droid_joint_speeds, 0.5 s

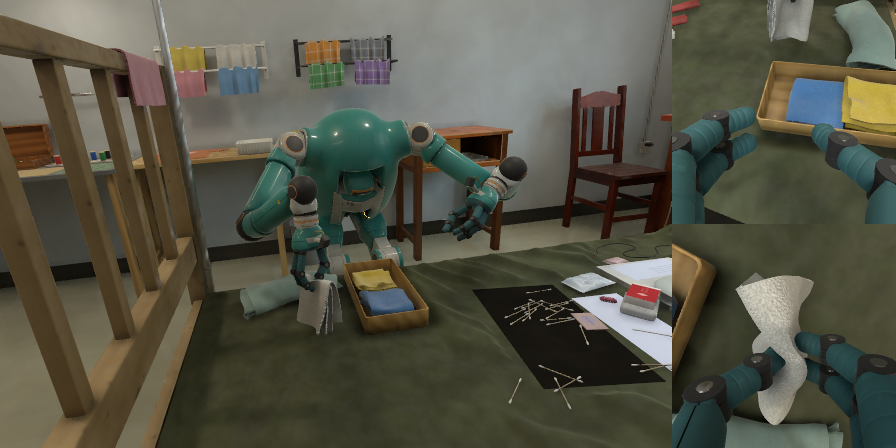R joints 75 46 -9 100 47 -115 97, 599 -257 156, 15 1 -99, 45 -89 5, 5, tips 0 -6 145, 12 16 147, -12 16 147. L joints 68 52 -5 101 94 -82 40, 577 136 232, 10 -79 -61, -99 -7 -8, 42, tips 0 30 146, 12 -29 147, -12 -29 147. Torso joints 171. Base. Camera 1448 -365 597, -93 19 -32, 22 97 -6

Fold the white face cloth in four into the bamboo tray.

[0.25, 0.19, -0.45, 0.19, 0.40, 0.12, -0.05, 1.00, 0.000, 0.000, 0.000, 0.000, 0.000, 0.000, 0.000, 0.000, 0.000, 0.00, 0.00, 0.00, 0.00, 0.00, 0.00, 0.00, 0.66, 0.000, 0.000, 0.000, 0.000, 0.000, 0.000, 0.000, 0.000, 0.000, 0.001, 0.000, 0.000, 0.000]
